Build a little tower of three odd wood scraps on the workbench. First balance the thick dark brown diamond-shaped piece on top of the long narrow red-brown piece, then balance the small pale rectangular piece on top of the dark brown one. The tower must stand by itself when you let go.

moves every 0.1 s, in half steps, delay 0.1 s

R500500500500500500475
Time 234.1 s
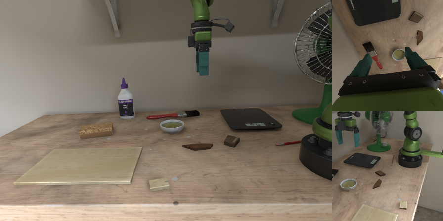C517 R532520432500600500496500400094e583440377

R504506489500502500500
R511518472500506500500
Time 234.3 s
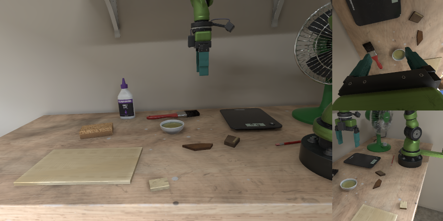C517 R532520431500600500496500400094e583440377

R521532450500518500500
R529544432500532500500
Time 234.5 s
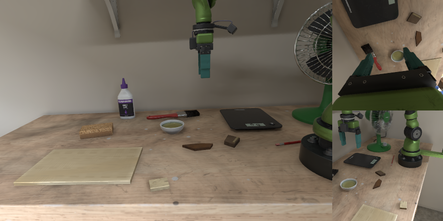C517 R534522428500600500492500400077e585440376

R533552420500542500500
R534554417500546500500
